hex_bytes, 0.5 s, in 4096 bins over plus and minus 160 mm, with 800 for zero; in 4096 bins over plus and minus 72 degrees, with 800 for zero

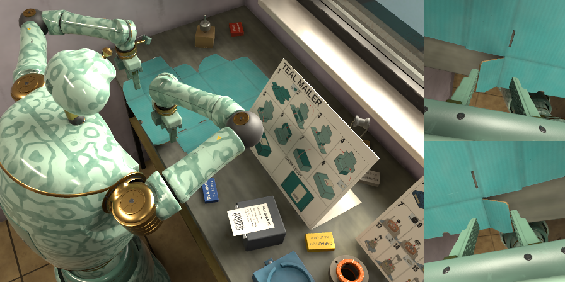R -138 1051 833, -3 100 4, 51 5 -86, 53. L -276 1049 1063, 3 100 -4, 51 -5 -86, 52. Base. Camera 1116, 0 80 60, 100 0 0

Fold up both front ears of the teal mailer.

7FB55D7DA9097FB7FCA9580BAA47DD6F87FE7FDB0B800800800
